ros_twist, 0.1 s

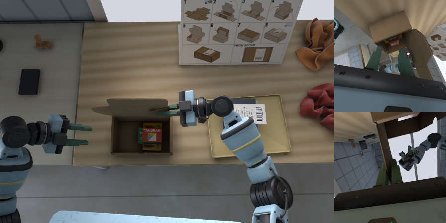R 635 -19 147, -1 97 -24, -100 -1 0, 8. L 554 225 150, 7 -74 -67, 83 -33 45, 39. Base. Camera 390 -44 1023, 27 0 -96, -1 -100 0

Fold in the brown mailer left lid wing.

right_twist: {linear: {x: 0.000, y: 0.000, z: 0.000}, angular: {x: 0.00, y: 0.00, z: 0.00}}
right_gripper: {position: 0.000}
left_twist: {linear: {x: 0.062, y: 0.039, z: 0.005}, angular: {x: -0.77, y: 0.55, z: 0.50}}
left_gripper: {position: 0.039}
cmd_vel: {linear: {x: 0.000, y: 0.000}, angular: {z: 0.00}}
